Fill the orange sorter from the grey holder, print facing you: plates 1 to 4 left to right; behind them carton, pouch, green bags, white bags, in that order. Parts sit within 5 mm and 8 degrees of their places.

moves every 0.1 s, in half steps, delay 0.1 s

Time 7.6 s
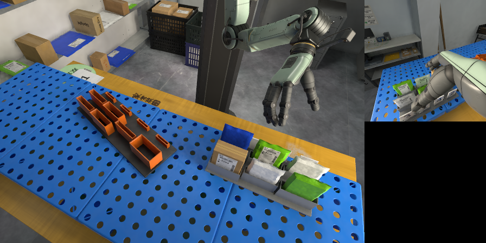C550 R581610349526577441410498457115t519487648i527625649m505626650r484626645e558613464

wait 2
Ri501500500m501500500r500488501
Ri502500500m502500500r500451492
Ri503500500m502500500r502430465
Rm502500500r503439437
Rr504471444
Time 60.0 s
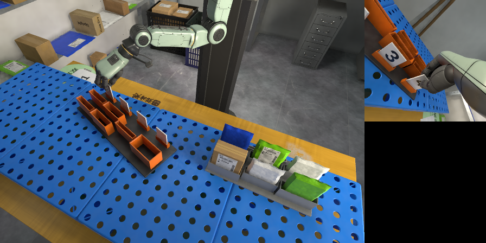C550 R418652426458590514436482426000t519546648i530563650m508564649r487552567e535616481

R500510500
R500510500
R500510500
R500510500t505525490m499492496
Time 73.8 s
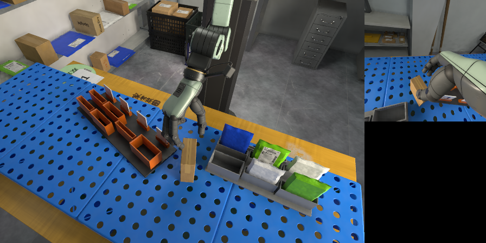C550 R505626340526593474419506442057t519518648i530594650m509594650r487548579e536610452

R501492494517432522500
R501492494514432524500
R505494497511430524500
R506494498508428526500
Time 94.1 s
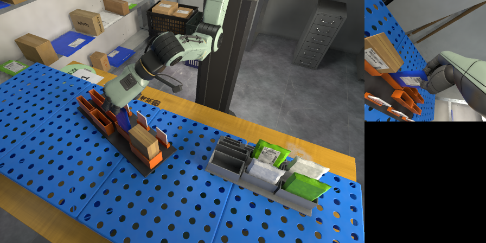C550 R447627371457582537432498427003t520546648i531568650m508568649r487551567e526606447

R502542499
R501538502
R501524502
R500510500t502518494i498490497m499491497
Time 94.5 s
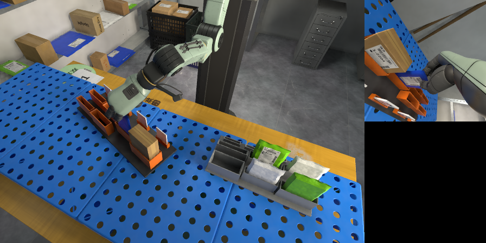C550 R447636371457582538432498427003t520546648i531568650m508568649r487551567e527607449

Rt501506498i499497499m500497499
R500500500t500499500i500501500m500501500
hold
Ri500501500
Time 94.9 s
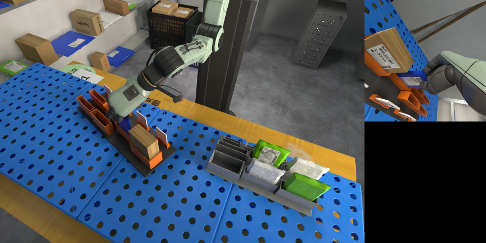C550 R447636371457582537432498427006t520544648i531569650m508569650r487551567e527607449

Rt500500499i500501500m500501500
Rt500497500i500503500m500503500
Rt500494500i500506500m500506500r500499503
Rt500494501i500505500r500498507
Ri500503500m500503500r500498509
Rr500498508
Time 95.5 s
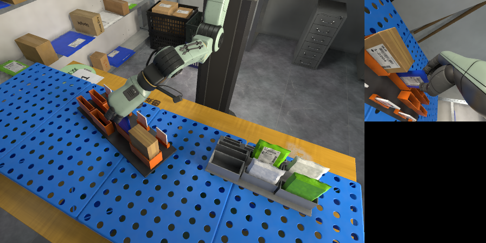C550 R447636371457582537432498427017t519539648i531575650m508575650r487550570e527607449

Rr500499505
Rr500500503
hold
Rr500500501
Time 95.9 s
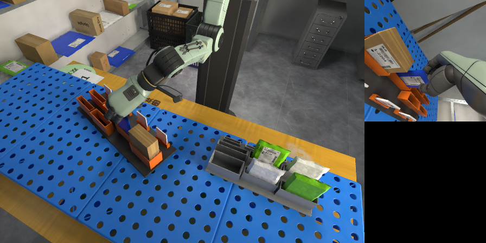C550 R447636371457582537432498427020t519537649i531575650m508575650r487548579e527607449

hold
R500494500
R500486500
R500468500
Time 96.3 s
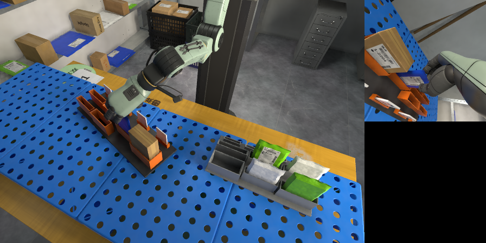C550 R447636371457582537432498427020t519537649i531575650m508575650r487548580e527607449

R502452499
R514440496498498497500
R533436488496498493500
R561444476492496488500
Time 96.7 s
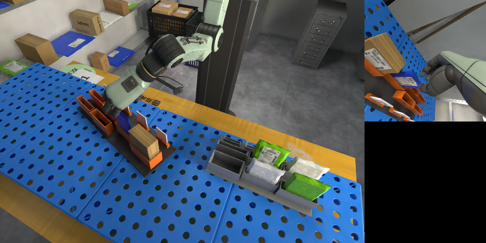C550 R448626371457583536433497426020t519537649i531575650m508575650r487548580e526606447

R588458466486496483500t500499500i500501500m500501500
R608472459484494479500
R615484457484494477500m500502500
R620492456483494475500t500498500i500502500m500502500
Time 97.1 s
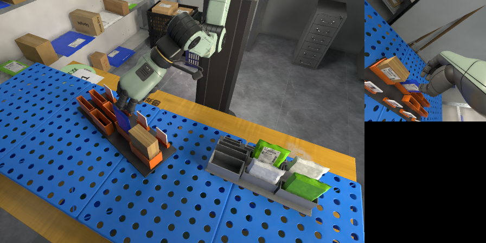C550 R466617363465590526435497424021t519536649i531576650m508576650r487548580e529606444

R620494456482494473500t500499500
R618496457482494473500t500498500i500502500m500502500
R619498454483492475500m500501500
R619500454483492475500t500497500i500502500m500502500
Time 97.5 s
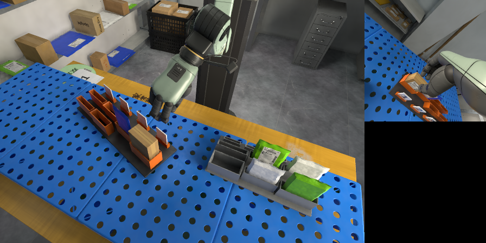C550 R492615352481597512439498421024t519535649i531578650m508578650r487548580e535606442

R620502456484494472500t500499500i500501500m500501500
R620504456484492472500t500498500i500503500m500502500
R619504454484492472500i500501500
R620504456484492472500t500497500i500503500m500503500
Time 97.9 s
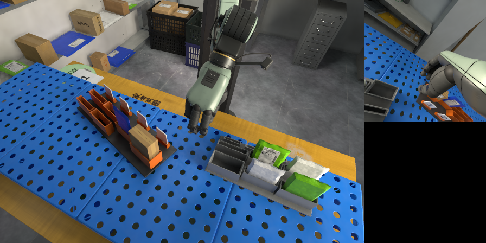C550 R519615342499600499443499418028t519533649i531580650m508580650r487548580e541605441

R618504457484492472500m500502500
R618506457484492472500
R618508457484494472500
R618510457486494471500
